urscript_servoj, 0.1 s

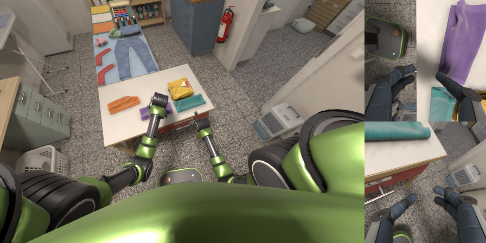R joints -9 -12 104 6 -62 93, 495 -224 840, 45 -51 -74, -21 -86 46, 33, tips 0 -26 145, 12 25 147, -12 25 147. L joints -23 12 100 -20 -78 -149, 554 58 942, -3 0 -100, 99 17 -3, 41, tips 0 29 145, 12 -28 147, -12 -28 147. Torso joints 698. Base. Head -9 63. Camera 95 -10 1683, 45 -7 -89, -15 -99 0
servoj([-0.1638, -0.2083, 1.8096, 0.0961, -1.0790, 1.6159]) # right
rq_move(187) # right
set_thumb([0.000, -0.026, 0.145]) # right
set_index([0.012, 0.025, 0.147]) # right
set_middle([-0.012, 0.025, 0.147]) # right
servoj([-0.4029, 0.2017, 1.7376, -0.3534, -1.3695, -2.6042]) # left
rq_move(173) # left
set_thumb([0.000, 0.029, 0.145]) # left
set_index([0.012, -0.028, 0.147]) # left
set_middle([-0.012, -0.028, 0.147]) # left
set_torso([0.698])
set_base([0.000, 0.000, 0.0000])
set_head([-0.1518, 1.0997])

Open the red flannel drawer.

servoj([-0.1816, -0.2402, 1.7815, 0.0827, -1.0397, 1.4017]) # right
set_index([0.012, -0.029, 0.146]) # left
set_middle([-0.012, -0.028, 0.146]) # left
set_base([0.000, 0.000, -0.0002])
